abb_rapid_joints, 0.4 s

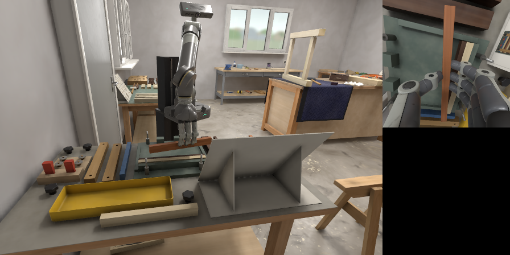R joints 22 17 -19 110 -8 60 -42, 451 -308 954, 5 -1 -100, 94 -34 5, 12, tips 0 -19 175, 30 16 178, 0 17 178, -30 17 177. Torso joints 684. Base. Camera 1101 -826 1353, -71 60 -37, 64 77 3
MoveAbsJ [22.2,16.7,-19.2,110.3,-7.5,60.3,-42.0], vmax, fine, tool0;
g_MoveTo 11.9;
Set_thumb [0.0,-18.6,174.9];
Set_index [30.3,16.5,177.5];
Set_middle [0.0,16.6,177.6];
Set_ring [-30.3,16.8,177.4];
Set_torso [683.6];
Set_base [0.0,0.0,0.0];

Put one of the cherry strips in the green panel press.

MoveAbsJ [25.0,18.0,-21.7,111.3,-5.1,57.7,-38.8], vmax, fine, tool0;
g_MoveTo 0.0;
Set_thumb [0.0,4.2,164.0];
Set_index [30.3,3.6,172.6];
Set_middle [0.0,3.6,172.6];
Set_ring [-30.3,4.9,172.5];
